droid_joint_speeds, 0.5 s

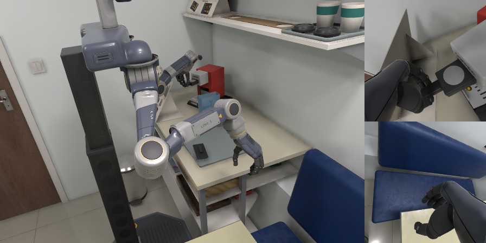R joints 97 62 -97 112 43 -81 50, 365 -403 217, -22 11 -97, 79 -56 -25, 44, tips 15 17 124, 21 76 126, 4 77 125, -12 77 122, -27 79 109. L joints 31 40 -10 65 -30 -98 84, 486 527 199, 8 2 -100, 37 -93 2, 18, tips 15 -29 124, 24 -62 126, 6 -62 125, -10 -43 56, -22 -42 51. Torso joints 730. Base. Camera -51 -1045 827, 26 84 -48, 94 -34 -9

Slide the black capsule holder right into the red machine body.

[0.00, 0.00, 0.00, 0.00, 0.00, 0.00, 0.00, 0.54, 0.000, 0.000, 0.000, 0.000, 0.000, 0.000, 0.000, 0.000, 0.000, 0.000, 0.000, 0.000, 0.000, 0.000, 0.000, -0.01, 0.05, 0.00, -0.08, 0.00, 0.02, 0.01, 0.97, 0.000, 0.000, 0.000, 0.000, 0.000, 0.000, 0.000, 0.000, 0.000, 0.000, 0.000, 0.000, 0.000, 0.000, 0.000, 0.000, 0.000, 0.000, 0.000]
